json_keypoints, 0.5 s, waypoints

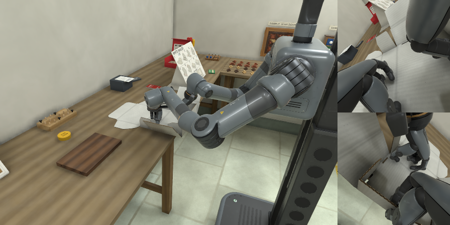R 462 9 812, -33 0 -94, 94 -1 -33, 0, tips 17 28 122, 23 42 122, 6 43 123, -13 48 121. L 607 29 785, 0 -1 -100, -39 92 -1, 30, tips 17 -15 108, 27 -78 109, 6 -44 75, -13 -40 67. Base. Camera 181 955 1395, 32 -82 -47, -93 -38 2
{"right": {"points": [502.1, 8.7, 925.3, 452.9, 9.4, 815.4, 471.8, 9.1, 808.8], "thumb": [17.4, 28.2, 121.7], "index": [23.1, 42.2, 121.9], "middle": [5.6, 43.2, 122.6], "ring": [-12.6, 48.0, 121.0]}, "left": {"points": [606.4, 29.6, 905.4, 597.0, 51.7, 785.2, 616.2, 6.1, 785.5], "thumb": [17.3, -14.7, 108.0], "index": [26.8, -77.7, 109.4], "middle": [5.6, -43.8, 75.0], "ring": [-13.1, -40.3, 66.7]}, "base": [0.0, 0.0, 0.000]}

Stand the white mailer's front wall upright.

{"right": {"points": [505.4, 7.4, 924.3, 455.6, 8.6, 814.7, 474.4, 8.2, 807.9], "thumb": [20.7, 55.6, 111.0], "index": [22.1, 25.2, 111.9], "middle": [5.6, 34.5, 117.1], "ring": [-13.0, 47.9, 121.0]}, "left": {"points": [617.5, 48.6, 978.9, 607.8, 71.2, 858.8, 627.5, 24.6, 859.1], "thumb": [17.3, -13.4, 108.9], "index": [26.7, -78.9, 110.1], "middle": [5.6, -43.9, 75.3], "ring": [-13.2, -40.3, 66.8]}}
